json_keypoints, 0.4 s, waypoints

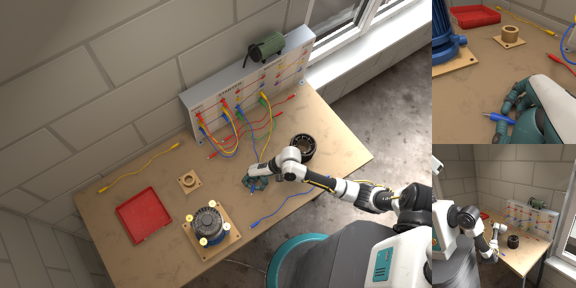R 475 -201 3, 1 52 -85, 100 1 1, 3, tips 18 32 107, 20 56 109, 6 45 63, -10 43 56, -21 42 50. Base. Camera 414 201 1418, 18 -35 -92, -94 -35 -5
{"arm": {"points": [474.5, -263.6, 105.6, 463.7, -201.1, 3.0, 487.0, -200.9, 3.3], "thumb": [18.0, 32.4, 106.8], "index": [19.8, 56.5, 108.9], "middle": [6.3, 45.0, 62.8], "ring": [-9.7, 43.2, 55.8], "little": [-20.9, 41.5, 50.1]}, "base": [0.0, 0.0, 0.000]}

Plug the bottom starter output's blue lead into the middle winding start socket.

{"arm": {"points": [473.9, -265.1, 100.3, 457.4, -200.6, -0.9, 489.7, -200.4, -0.9], "thumb": [16.9, 28.2, 105.9], "index": [17.7, 66.2, 108.0], "middle": [6.3, 43.5, 71.5], "ring": [-9.6, 40.8, 60.3], "little": [-20.9, 38.9, 58.9]}}
